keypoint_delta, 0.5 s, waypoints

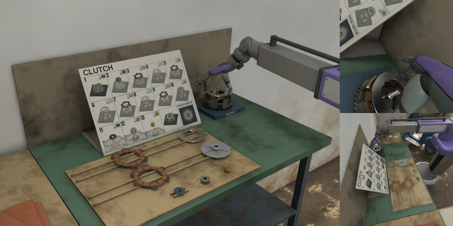R 198 572 1389, -3 100 2, -93 -4 36, 93, tips 16 -13 120, 25 130 103, 4 95 125, -15 127 108, -32 110 92. Base. Camera 656, 0 44 90, 100 -1 0

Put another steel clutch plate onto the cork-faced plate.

R495516504510495492509507491t499509502i500500500m500488500r500500500l500500500
